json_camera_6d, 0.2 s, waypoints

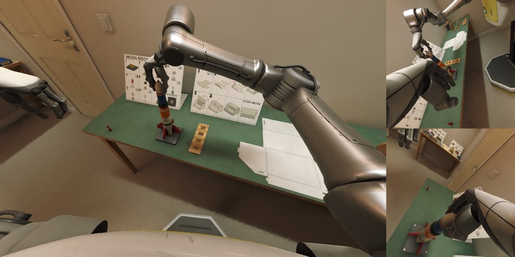R -136 -163 517, 0 64 77, -84 -42 34, 28, tips 14 26 134, 25 70 135, 7 71 135, -11 47 60. L -448 -45 405, 0 65 76, -97 20 -17, 27, tips 15 -29 134, 26 -72 136, 7 -72 136, -11 -43 71. Base. Camera 591, 0 -65 -76
{"right": {"position": [-0.136, -0.163, 0.517], "rotation": [-0.541, 0.647, -0.537, -0.841, -0.418, 0.343], "gripper": 0.028, "thumb": [0.014, 0.026, 0.134], "index": [0.025, 0.070, 0.135], "middle": [0.007, 0.071, 0.135], "ring": [-0.011, 0.047, 0.060]}, "left": {"position": [-0.448, -0.045, 0.405], "rotation": [0.258, 0.733, -0.630, -0.966, 0.196, -0.168], "gripper": 0.027, "thumb": [0.015, -0.029, 0.134], "index": [0.026, -0.072, 0.136], "middle": [0.007, -0.072, 0.136], "ring": [-0.011, -0.043, 0.071]}, "base": [0.000, 0.000, 0.000]}

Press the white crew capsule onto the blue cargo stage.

{"right": {"position": [-0.135, -0.163, 0.518], "rotation": [-0.541, 0.647, -0.538, -0.841, -0.418, 0.344], "gripper": 0.013, "thumb": [0.013, 0.047, 0.129], "index": [0.023, 0.056, 0.131], "middle": [0.007, 0.065, 0.133], "ring": [-0.011, 0.046, 0.060]}, "left": {"position": [-0.448, -0.045, 0.405], "rotation": [0.258, 0.733, -0.629, -0.966, 0.195, -0.169], "gripper": 0.027, "thumb": [0.015, -0.029, 0.134], "index": [0.026, -0.073, 0.136], "middle": [0.007, -0.072, 0.136], "ring": [-0.011, -0.044, 0.070]}, "base": [0.000, 0.000, 0.000]}
